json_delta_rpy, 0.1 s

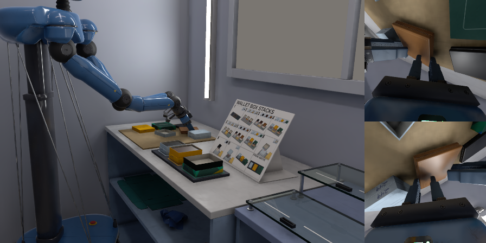R 675 218 44, 46 46 -76, -27 89 37, 28. L 665 304 47, 54 -46 -71, 14 87 -46, 23. Base. Camera 547 -1752 513, 4 98 -21, 100 -4 1

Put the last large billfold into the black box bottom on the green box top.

{"right": {"position": {"x": 0.5, "y": -0.3, "z": 6.2}, "grip": 0.28}, "left": {"position": {"x": 0.1, "y": -0.1, "z": 6.3}, "grip": 0.22}}
